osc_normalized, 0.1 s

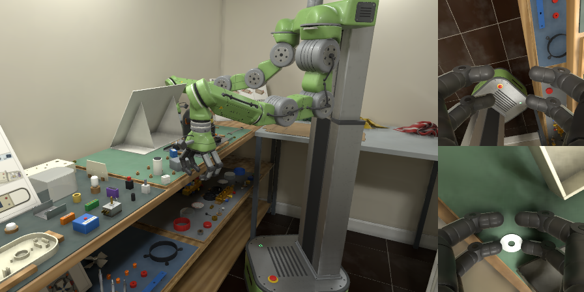R 617 -464 830, 0 0 -100, -46 89 0, 11, tips 18 -15 131, 18 12 131, -18 19 131, -18 -19 131. L 495 389 883, 1 -2 -100, 71 -71 2, 35, tips 18 26 131, 18 -25 131, -18 -26 131, -18 25 130. Base. Camera 525 1252 1248, -10 -95 -29, -100 9 2

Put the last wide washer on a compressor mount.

[0.000, 0.000, 0.000, 0.000, 0.000, 0.000, 0.95, 0.000, 0.000, 0.000, 0.000, -0.009, 0.000, 0.000, 0.000, 0.000, 0.000, 0.000, 0.000, 0.000, 0.000, 0.000, 0.000, 0.000, 0.000, 0.44, 0.000, 0.000, 0.000, 0.000, 0.000, 0.000, 0.000, 0.000, 0.000, 0.000, 0.000, 0.000, 0.000, 0.000, 0.000]
